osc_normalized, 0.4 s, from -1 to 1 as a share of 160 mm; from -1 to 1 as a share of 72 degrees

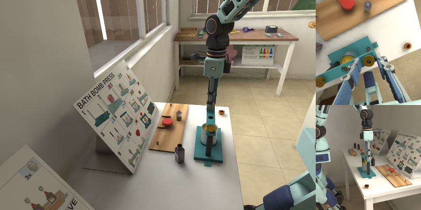R 354 -255 150, 0 -1 -100, -18 -98 1, 40. Base. Camera 387 431 533, 22 -83 -50, -97 -23 -5

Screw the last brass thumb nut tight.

[-0.001, -0.002, 0.006, 0.002, 0.007, 0.625, 0.42, 0.000, 0.000, 0.000]
